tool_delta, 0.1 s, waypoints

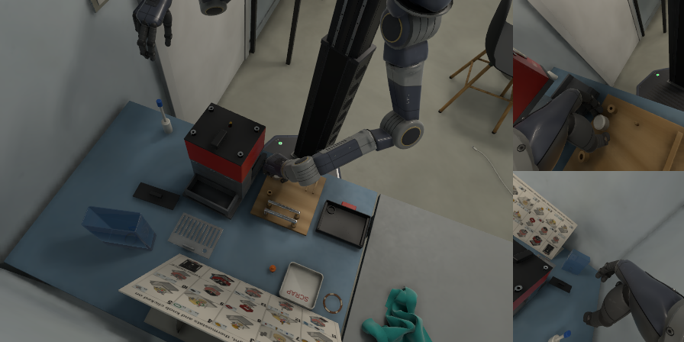R -241 647 726, -10 97 -24, -38 -26 -89, 70, tips 15 4 124, 24 89 125, 7 89 125, -10 40 66, -21 39 59. L 112 1039 556, 0 100 0, 61 0 -79, 40, tips 15 -19 124, 23 -74 125, 6 -74 126, -10 -40 66, -21 -39 59. Base. Camera 1068, 3 88 48, 100 -4 0

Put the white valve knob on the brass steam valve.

R499500500501500500501t500500500i500500500r500500500l500500500 L500500500500500500489t500494500i500504500m500506500r500500500l501500499 B500500500
